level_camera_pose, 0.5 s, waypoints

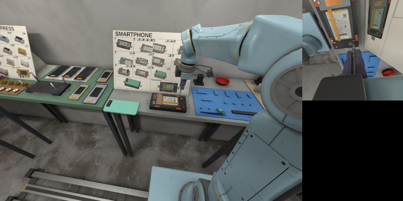R 143 328 410, 0 100 0, 5 0 100, 7. Base. Head 8 46. Camera 427, 0 72 70, 100 0 0
R536582352500600500505500600007 B500500500 E500500

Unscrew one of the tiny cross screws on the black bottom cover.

R536581352500600500487500599000
